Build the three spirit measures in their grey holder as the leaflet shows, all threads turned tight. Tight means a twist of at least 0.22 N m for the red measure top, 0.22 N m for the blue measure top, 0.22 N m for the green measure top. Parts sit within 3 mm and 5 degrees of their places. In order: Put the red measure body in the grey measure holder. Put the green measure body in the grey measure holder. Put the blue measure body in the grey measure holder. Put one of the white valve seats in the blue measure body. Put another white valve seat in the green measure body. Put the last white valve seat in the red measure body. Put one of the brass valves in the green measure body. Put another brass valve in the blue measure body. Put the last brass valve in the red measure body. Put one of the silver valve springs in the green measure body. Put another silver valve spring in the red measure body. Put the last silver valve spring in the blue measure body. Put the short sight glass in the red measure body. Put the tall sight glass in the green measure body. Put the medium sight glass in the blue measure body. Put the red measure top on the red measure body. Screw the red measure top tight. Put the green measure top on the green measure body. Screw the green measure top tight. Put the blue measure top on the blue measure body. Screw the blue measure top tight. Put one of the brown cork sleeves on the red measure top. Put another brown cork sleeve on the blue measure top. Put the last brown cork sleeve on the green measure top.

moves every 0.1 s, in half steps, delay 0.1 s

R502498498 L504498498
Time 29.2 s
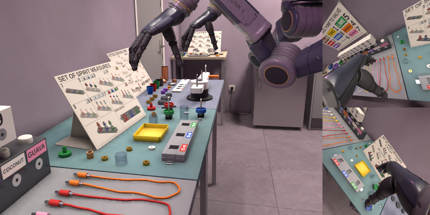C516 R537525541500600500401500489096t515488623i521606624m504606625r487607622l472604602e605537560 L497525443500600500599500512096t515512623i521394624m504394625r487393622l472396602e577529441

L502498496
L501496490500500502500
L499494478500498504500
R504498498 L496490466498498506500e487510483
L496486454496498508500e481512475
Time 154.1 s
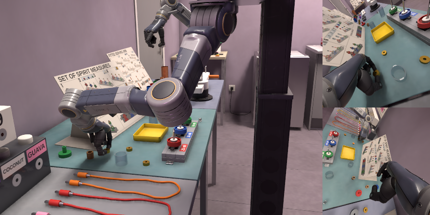C516 R494531611500600500428500430017t517524606i517570607m506544574r490540566l479539560e568528647 L453603483510599498478500403007t518469607i518438609m507455563r490458556l478459551e505546422

L563472553500522500500e498496498
L569470559500522500500e494498502
L573468560502520500500
L573468560502518498500
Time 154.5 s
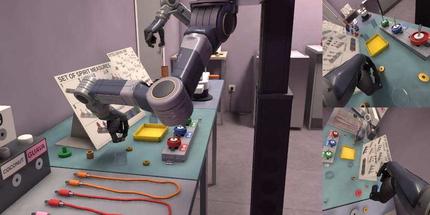C516 R494531611500600500428500430017t517524606i517570607m506544574r490540566l479539560e568528647 L465597493509599496464499407008t518469607i518438609m507455563r490457556l478458550e504545422

L573468560500512498500
L575470560500508500500
L575470560500506500500e485504515
L573468560500506500500e477502519
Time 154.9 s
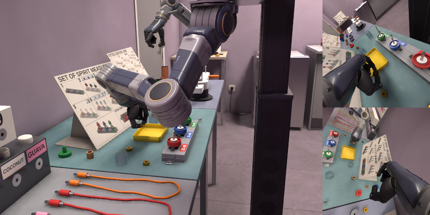C516 R494531612500600500428500430017t517524606i517570607m506544574r490540566l479539560e568528647 L481590507509599495454500411008t518469607i518438609m507455563r490457556l478458550e503547424

L573468558502506500500e475506525
L573470558502504500500e470508532
L575470558500506498500
L575468560502510498500
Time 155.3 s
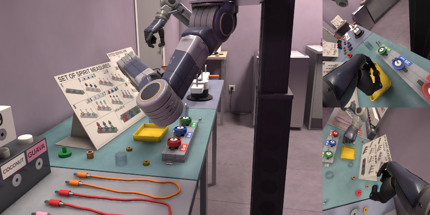C516 R494531612500600500428500430017t517524606i517570607m506544574r490540566l479539560e568528647 L497583520508599494450499413008t518469607i518438609m507455563r490457556l478458550e497548430

L571470560502512500500
L569476557500514500500
L563482549500514500500
L552488541502512500500
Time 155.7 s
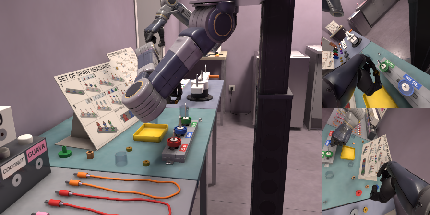C516 R494531612500600500428500430017t517524606i517570607m506544574r490540566l479539560e568528647 L515577535508599493441499419008t518469607i518438609m507455563r490457556l478458550e484549449

L538498530502510500500
L525508517502506500500
L512512507
L504510500t499495498i502508495
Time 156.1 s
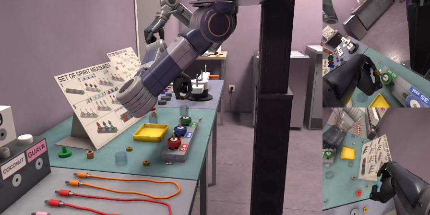C516 R494531612500600500428500430017t517524606i517570607m506544574r490540566l479539560e568528647 L522577541508599493437500423008t518469607i518438609m507455563r490457556l478458550e482550455

L502508496
hold
L500502498
hold
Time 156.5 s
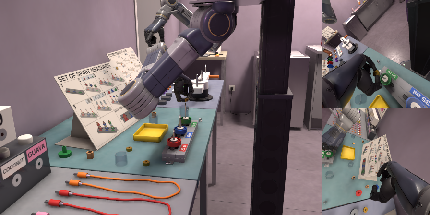C516 R494531612500600500428500430017t517524606i517570607m506544574r490540566l479539560e568528647 L522579541508599493437500423008t518469607i518438608m507455563r490457556l478458550e483551455

hold
hold
L502500498
L500502496
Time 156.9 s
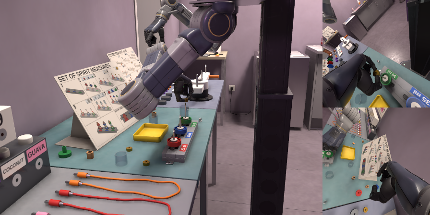C516 R494531612500600500428500430017t517524606i517570607m506544574r490540566l479539560e568528647 L522579541508599493437500423008t518469607i518438608m507455563r490457556l478458550e483551455

L500504496
L502506496
L502506498
L502504498
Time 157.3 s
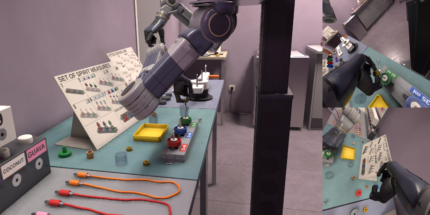C516 R494531612500600500428500430017t517524606i517570607m506544574r490540566l479539560e568528647 L522580541508599494437500423008t518469607i518438608m507455563r490457556l478458550e484552454

L502504498
L500504498
L500506498
L502508498
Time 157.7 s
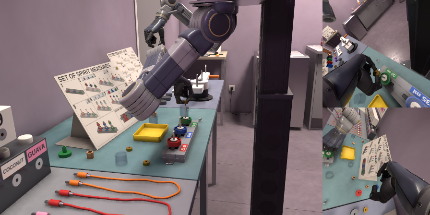C516 R494531612500600500428500430017t517524606i517570607m506544574r490540566l479539560e568528647 L522581541508599493437500423008t518469607i518438608m507455563r490457556l478458550e484552454

L502510498
L502510496
L502510496
L502510498
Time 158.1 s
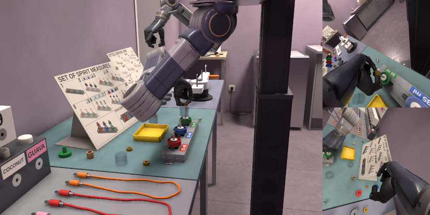C516 R494531612500600500428500430017t517524606i517570607m506544574r490540566l479539560e568528647 L522584541508599494437500423008t518469607i518438608m507455563r490457556l478458550e485553453

L502510498e498496498
L502510498e498496498
L500510498
L500510498
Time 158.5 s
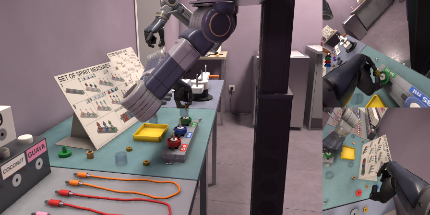C516 R494531612500600500428500430017t517524606i517570607m506544574r490540566l479539560e568528647 L522586541508599493437500423008t518469607i518438608m507455563r490457556l478458550e485553453

L502510498
L502510498
L502510498
L502510498
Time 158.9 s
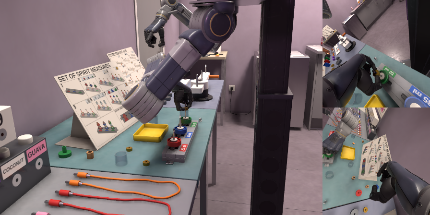C516 R494531612500600500428500430017t517524606i517570607m506544574r490540566l479539560e568528647 L522588541508599493437500423008t518469607i518438608m507455563r490457556l478458550e486553452

L502510498
L502512498
L502512498
L502510498
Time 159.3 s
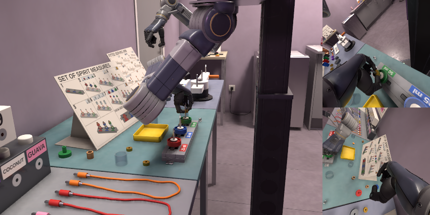C516 R494531612500600500428500430017t517524606i517570607m506544574r490540566l479539560e568528647 L522591541508599493437500423008t518469607i518438608m507455563r490457556l478458550e487554451

L500510498
L500510498
L502510498
L502510498
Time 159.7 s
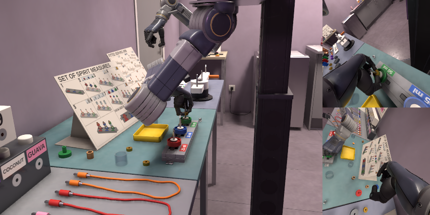C516 R494531612500600500428500430017t517524606i517570607m506544574r490540566l479539560e568528647 L522594541508599494437500423008t518469607i518438608m507455563r490457556l478458550e488555451

L502510498
L502508498
L502504498
L502502498
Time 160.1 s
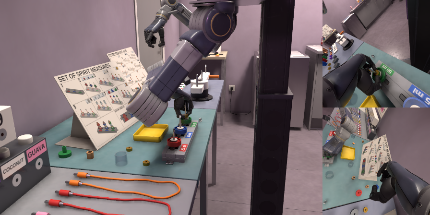C516 R494531612500600500428500430017t517524606i517570607m506544574r490540566l479539560e568528647 L522596541508599493437500423008t518469607i518438608m507455563r490457556l478458550e489555451

L500502498t500496498i501507496
L500502498t500498499i501503498
Lt500501500i500499500
Lt500502500i500498500
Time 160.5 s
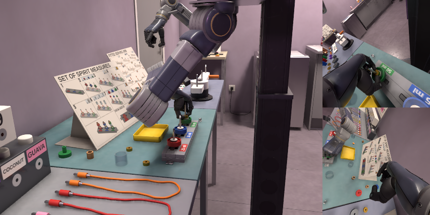C516 R494531612500600500428500430017t517524606i517570607m506544574r490540566l479539560e568528647 L522596541508599494437500423008t518469607i519438608m507455563r490457556l478458550e489555451

Lt500504500i500497500
Lt500505501i500496500
Lt499505500i499495500m500501504r500501502l500500502
Lt499502500m500501506r500502506l500501503
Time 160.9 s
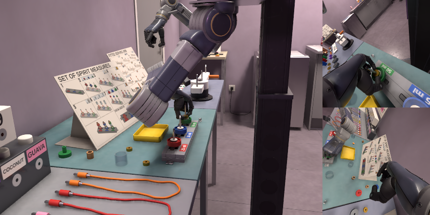C516 R494531612500600500428500430017t517524606i517570607m506544574r490540566l479539560e568528647 L522596541508599494437500423014t518474607i519434608m507455563r490457556l478458550e489555451

Lr500502504l501502506
Lm500500506r500503504l500501503
Lm500500505r500502504l501502503
Lm500501505l501501503
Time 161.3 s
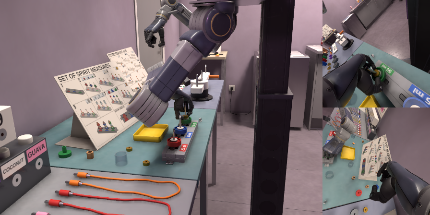C516 R494531612500600500428500430017t517524606i517570607m506544574r490540566l479539560e568528647 L522596541508599494437500423016t517475607i517431608m507456569r490459561l478460555e489555451

hold
L502498498r500500502
L502484498l500500502
L502466498r500499501
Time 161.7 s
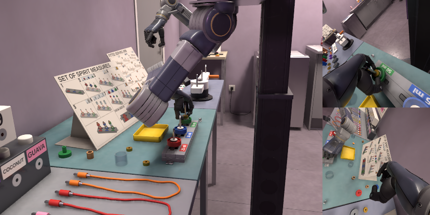C516 R494531612500600500428500430017t517524606i517570607m506544574r490540566l479539560e568528647 L522596541508599493437500423016t517475607i517431608m507457574r490461565l479461558e489555451

L502448498r500499501
L502434498t500501499i500499499
L498438496
L494448494t500501500
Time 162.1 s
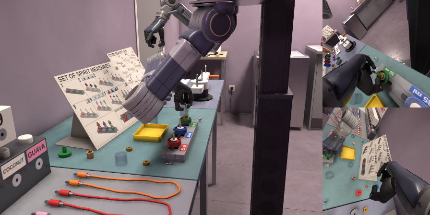C516 R494531612500600500428500430017t517524606i517570607m506544574r490540566l479539560e568528647 L522584541508599494437500423016t517476606i518431608m507457574r490460566l479461560e485552453

L477462485
L457472476
L434484465
L420496454
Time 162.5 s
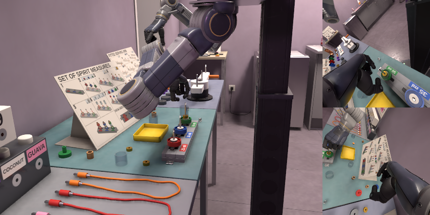C516 R494531612500600500428500430017t517524606i517570607m506544574r490540566l479539560e568528647 L514576538508599494437500423017t517476607i517430607m507457574r490460566l479461560e483549449

L417512446e517484447
L421526440498502500500
L429540436
L437548435
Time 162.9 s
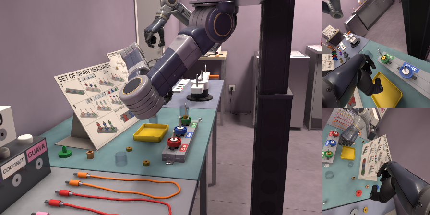C516 R494531612500600500428500430017t517524606i517570607m506544574r490540566l479539560e568528647 L498578527508599493436500423017t517476607i517430607m507457574r490460566l479461560e487547440

L439550433500502502500
L440550431e526494469
L438546431e519492473
L438544431e513494481
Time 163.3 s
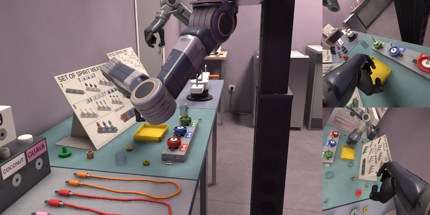C516 R494531612500600500428500430017t517524606i517570607m506544574r490540566l479539560e568528647 L482591511508599494436500424017t517476607i517430607m507457574r490460566l479461560e496547430

L445542439e507494490
L451538450
L466534466
L481530479
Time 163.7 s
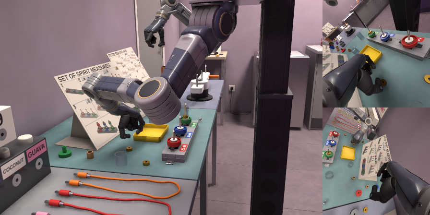C516 R494531611500600500428500430017t517524606i517570607m506544574r490540566l479539560e568528647 L471599500508599494435500424017t517476607i517430607m507457574r490460566l479461560e497546428

L493522490
L500512498
L502504500500498500500
hold
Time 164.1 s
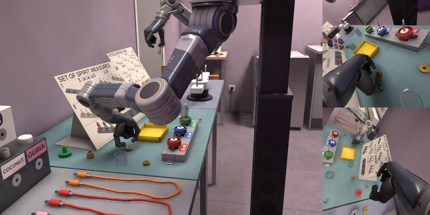C516 R494531612500600500428500430017t517524606i517570607m506544574r490540566l479539560e568528647 L468604497508599493435500424017t517476607i517430607m507457574r490460566l479461560e497547429

hold
L502502500
L502504500
L502506500
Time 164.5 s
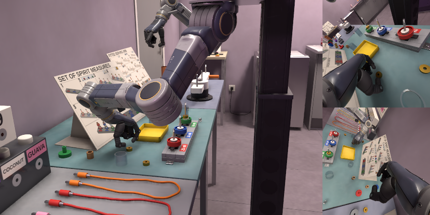C516 R494531611500600500428500430017t517524606i517570607m506544574r490540566l479539560e568528647 L468605497508599493436500423017t517476607i517430607m507457574r490460566l479461560e498547429

L502508500
L502510500
L502510498
L502510498
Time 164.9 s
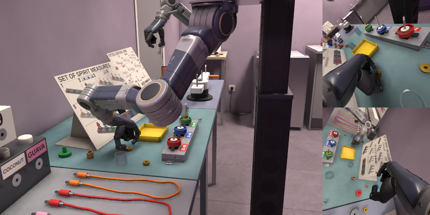C516 R494531612500600500428500430017t517524606i517570607m506544574r490540566l479539560e568528647 L468607497508599493436500423017t517476607i517430607m507457574r490460566l479461560e498548430

L502510500
L502510500
L502510498
L502508498
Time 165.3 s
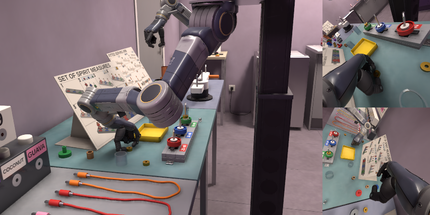C516 R494531612500600500428500430017t517524606i517570607m506544574r490540566l479539560e568528647 L468609497508599494436500423017t517476607i517430607m507457574r490460566l479461560e498549430

L500506500
L500504500
L502504498i499500500
L502504498
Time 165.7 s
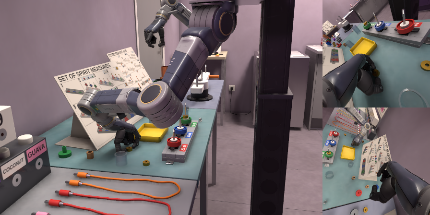C516 R494531612500600500428500430017t517524606i517570607m506544574r490540566l479539560e568528647 L468610497508599493436500423017t517476606i517430607m507457574r490460566l479461560e498549431

L502506498
hold
L502500500
Li500499501
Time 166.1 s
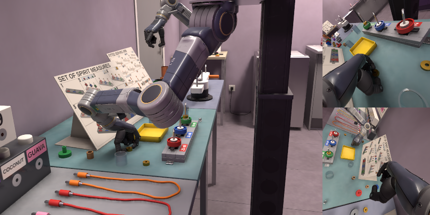C516 R494531612500600500428500430017t517524606i517570607m506544574r490540566l479539560e568528647 L468611497508599493436500423017t517476606i517430607m507457574r490460566l479461560e498549431

hold
L502500498t499501501
hold
hold
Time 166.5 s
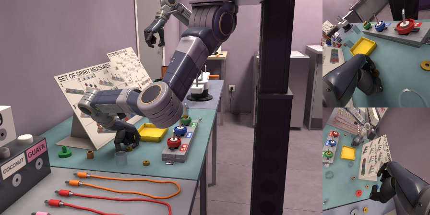C516 R494531612500600500428500430017t517524606i517570607m506544574r490540566l479539560e568528647 L468610497508599493436500423017t517476606i517430608m507457574r490460566l479461560e498549431

hold
Lt500496500i500504500
Lt500495500i500505500
Lt501495500
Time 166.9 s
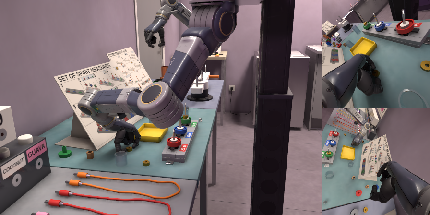C516 R494531612500600500428500430017t517524606i517570607m506544574r490540566l479539560e568528647 L468610497508599493436500423017t517476607i517430608m507457574r490460566l479461560e498549431

Li501505500
Li501505500
Lt500499500
Lt500501500i500501500
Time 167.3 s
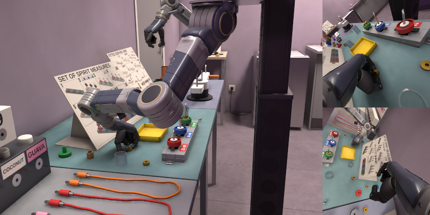C516 R494531612500600500428500430017t517524606i517570607m506544574r490540566l479539560e568528647 L468610497508599493436500423009t517471607i518436608m507457574r490460566l479461560e498549431

Lt500500499i500502499l500500499
Lt500497498i500504498m500500497r500500497l500500498
Lt501495498i501505498l501500497
L502498500t500495498m500500497
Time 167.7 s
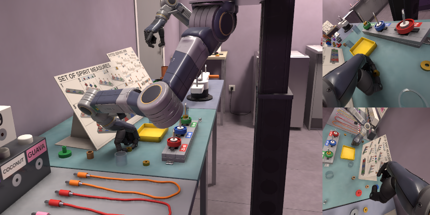C516 R494531612500600500428500430017t517524606i517570607m506544574r490540566l479539560e568528647 L468610497508599493436500423008t518471606i518438607m507457573r490460564l479461558e498549431

L502494500t500495499i501507498m500500497r500500497l501499497
L502492498t500497499i501505498m500500497
L500486498t499499500i500504499m500500497r500500497l500500498
L502482500m500500497r500499498l500499498
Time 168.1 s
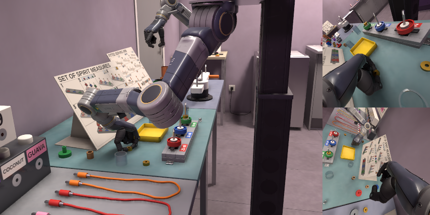C516 R494531612500600500428500430017t517524606i517570607m506544574r490540566l479539560e568528647 L468609497508599493436500423007t518470606i518438608m507457569r490460561l479460555e498549430

L502480500m500499498
L502482498i501504498l500499499
L502490500
L502496500
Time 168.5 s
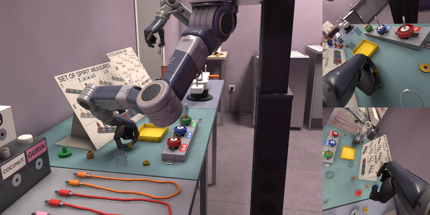C516 R494531612500600500428500430017t517524606i517570607m506544574r490540566l479539560e568528647 L468606497508599493436500423008t518470607i518438609m507456566r491459560l479460554e498548430

hold
hold
L514486503500508500500
L528470509500516500500
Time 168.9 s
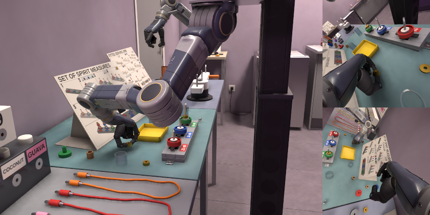C516 R494531612500600500428500430017t517524606i517570607m506544574r490540566l479539560e568528647 L468605497508599493436500424008t518470607i518438608m507456566r491459559l479460554e498548429

L545458516500522500500
L559452521500526500500
L569446526500524500500e486486499
L578442528500520500500
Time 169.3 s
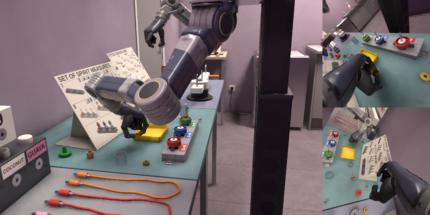C516 R494531611500600500428500430017t517524606i517570607m506544574r490540566l479539560e568528647 L477597500507599492425500434008t518470607i518438608m507456566r491459559l479460554e497547429

L584446528500514500500r499499500
L588452528500508498500t500498498i501505497r499499499
L590458527500506498500t500499499i501504498m500500499
L588466528500506498500t500498499i501505498
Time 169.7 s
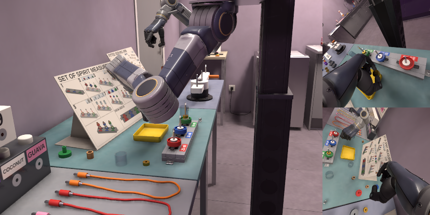C516 R494531612500600500428500430017t517524606i517570607m506544574r490540566l479539560e568528647 L495585507505599491418499443008t518470607i518438608m507456566r490458559l479460554e496546429

L575478524500506498500t499499499i500504498l500500499e489506517
L561488519500506500500
L543500512500506500500
L528508507m500500501l500500501
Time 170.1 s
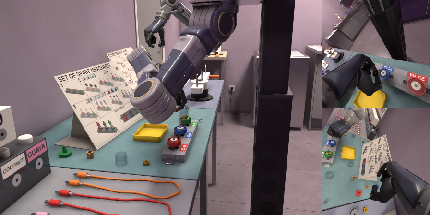C516 R494531612500600500428500430017t517524606i517570607m506544574r490540566l479539560e568528647 L512580512505599491415499447008t518470606i518438608m507456566r490458559l478459553e494547433

L514512503502502498500
L504512500r500500501
L500508498500500500500
L500504498
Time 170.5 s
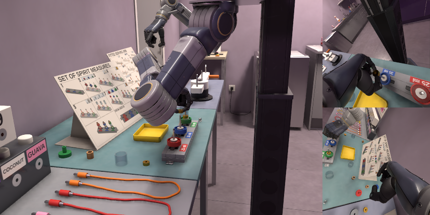C516 R494531612500600500428500430017t517524606i517570607m506544574r490540566l479539560e568528647 L515582513506599491414500449008t518470606i518438608m507456566r490458559l478459554e494549434

L502502498
L502502498
hold
hold
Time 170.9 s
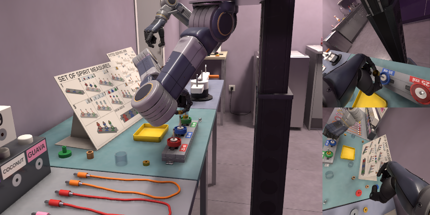C516 R494531612500600500428500430017t517524606i517570607m506544574r490540566l479539560e568528647 L515583513505599491414500449008t518470606i518438608m507456566r490458560l478459554e495549434

hold
hold
L502500498
L502502498
